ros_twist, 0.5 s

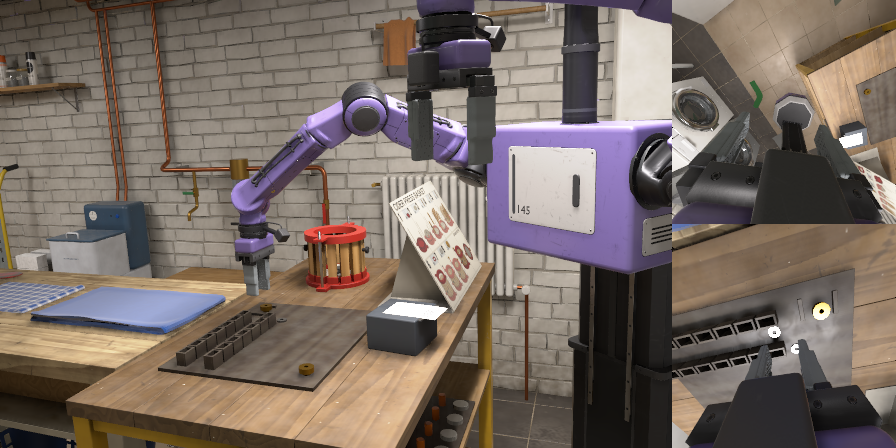R 509 -520 93, 0 0 -100, -81 -58 0, 39. L 537 210 436, 0 0 -100, 0 -100 0, 94. Base. Camera 1006 772 494, -48 -86 -19, -87 49 -6

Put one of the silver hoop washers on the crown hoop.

right_twist: {linear: {x: 0.011, y: 0.007, z: -0.030}, angular: {x: -0.01, y: 0.00, z: 0.04}}
right_gripper: {position: 0.039}
left_twist: {linear: {x: 0.000, y: 0.000, z: 0.000}, angular: {x: 0.00, y: 0.00, z: 0.00}}
left_gripper: {position: 0.094}
cmd_vel: {linear: {x: 0.000, y: 0.000}, angular: {z: 0.000}}
